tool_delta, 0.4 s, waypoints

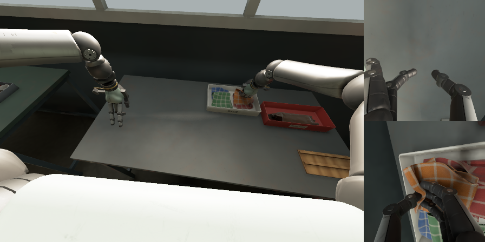R 417 574 615, 7 87 50, -12 50 -86, 2, tips 0 -14 143, 23 1 145, 0 6 147, -23 -4 144. L -294 488 401, 0 100 1, 13 -1 99, 30, tips 0 25 145, 23 -95 136, 0 -23 147, -23 -102 129. Base. Head 5 56. Camera 1443, 0 83 56, 100 0 0

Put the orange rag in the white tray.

R500498501500500500517t500493502i500517501m500513500r500520502 L500499500500500500501t500500500i500496496m500500500r500500500 B500500501 E497500
